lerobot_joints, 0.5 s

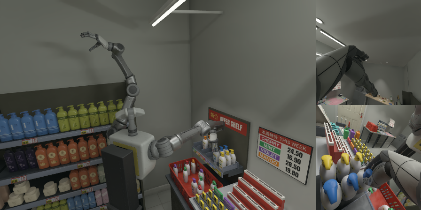R joints 91 42 -134 29 -50 113 -9, 652 -443 1057, -8 -21 -98, -100 -4 9, 18, tips 16 34 134, 26 68 136, 6 67 135, -11 47 60. L joints 151 15 62 58 144 -56 70, 60 356 2043, -63 76 -17, 57 30 -77, 104, tips 9 10 133, 25 -112 135, 6 -113 135, -11 -113 131. Torso joints 800. Base. Camera -729 -760 1855, 81 54 -25, 54 -84 -7
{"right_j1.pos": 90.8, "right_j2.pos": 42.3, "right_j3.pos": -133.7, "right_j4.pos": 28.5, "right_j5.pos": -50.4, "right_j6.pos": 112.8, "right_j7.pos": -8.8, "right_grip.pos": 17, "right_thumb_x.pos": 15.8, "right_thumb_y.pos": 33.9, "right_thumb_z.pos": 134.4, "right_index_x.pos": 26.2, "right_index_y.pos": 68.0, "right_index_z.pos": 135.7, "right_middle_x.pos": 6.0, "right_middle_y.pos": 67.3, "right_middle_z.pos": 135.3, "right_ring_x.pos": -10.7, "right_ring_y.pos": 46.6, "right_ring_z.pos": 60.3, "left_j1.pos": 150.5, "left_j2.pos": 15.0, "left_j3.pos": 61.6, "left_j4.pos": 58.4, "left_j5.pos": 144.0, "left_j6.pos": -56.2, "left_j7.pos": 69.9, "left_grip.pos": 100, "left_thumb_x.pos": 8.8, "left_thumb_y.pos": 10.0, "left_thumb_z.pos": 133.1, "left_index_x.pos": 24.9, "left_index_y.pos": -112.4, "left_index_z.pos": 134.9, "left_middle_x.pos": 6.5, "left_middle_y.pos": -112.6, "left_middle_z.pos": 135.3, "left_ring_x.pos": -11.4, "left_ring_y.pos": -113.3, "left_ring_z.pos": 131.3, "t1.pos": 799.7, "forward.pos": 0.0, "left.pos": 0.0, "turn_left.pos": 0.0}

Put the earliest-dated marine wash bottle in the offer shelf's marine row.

{"right_j1.pos": 90.5, "right_j2.pos": 42.2, "right_j3.pos": -133.6, "right_j4.pos": 28.3, "right_j5.pos": -50.4, "right_j6.pos": 112.8, "right_j7.pos": -8.8, "right_grip.pos": 3, "right_thumb_x.pos": 16.8, "right_thumb_y.pos": 54.9, "right_thumb_z.pos": 127.4, "right_index_x.pos": 23.9, "right_index_y.pos": 55.5, "right_index_z.pos": 131.5, "right_middle_x.pos": 6.9, "right_middle_y.pos": 58.2, "right_middle_z.pos": 131.2, "right_ring_x.pos": -10.6, "right_ring_y.pos": 46.7, "right_ring_z.pos": 60.3, "left_j1.pos": 150.5, "left_j2.pos": 15.0, "left_j3.pos": 61.6, "left_j4.pos": 58.4, "left_j5.pos": 144.0, "left_j6.pos": -56.2, "left_j7.pos": 70.0, "left_grip.pos": 100, "left_thumb_x.pos": 8.8, "left_thumb_y.pos": 10.0, "left_thumb_z.pos": 133.1, "left_index_x.pos": 24.9, "left_index_y.pos": -112.4, "left_index_z.pos": 134.9, "left_middle_x.pos": 6.5, "left_middle_y.pos": -112.6, "left_middle_z.pos": 135.3, "left_ring_x.pos": -11.4, "left_ring_y.pos": -113.3, "left_ring_z.pos": 131.3, "t1.pos": 799.7, "forward.pos": 0.0, "left.pos": 0.1, "turn_left.pos": 0.0}
